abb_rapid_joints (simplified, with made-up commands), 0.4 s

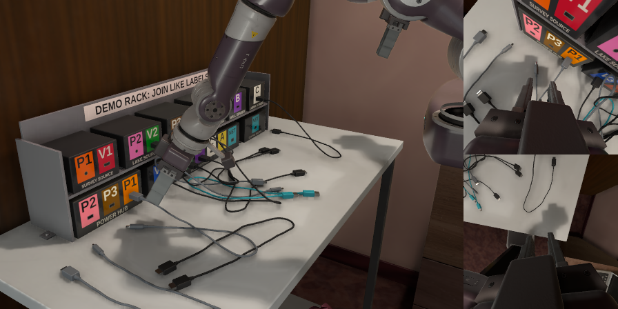R joints 32 -4 13 130 25 33 -73, 332 -299 293, 27 11 -96, 35 -94 -1, 29. L joints 19 53 15 85 29 -3 -25, 580 370 83, 46 18 -87, 39 -92 1, 32. Torso joints 841. Base. Camera 38 977 490, 48 -79 -38, -85 -52 1
T_ROB_R: MoveAbsJ [32.4,-4.1,12.9,130.4,25.3,33.3,-72.9], v10, fine, tool0;
T_ROB_R: g_MoveTo 29.1;
T_ROB_L: MoveAbsJ [18.5,53.0,14.8,85.4,29.3,-3.3,-25.2], v10, fine, tool0;
T_ROB_L: g_MoveTo 32.5;
Set_torso [841.2];
Set_base [0.0,0.0,0.0];

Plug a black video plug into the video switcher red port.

T_ROB_L: MoveAbsJ [20.7,54.3,11.2,96.6,51.0,-19.9,-24.5], v300, fine, tool0;
Set_base [0.1,0.0,0.0];
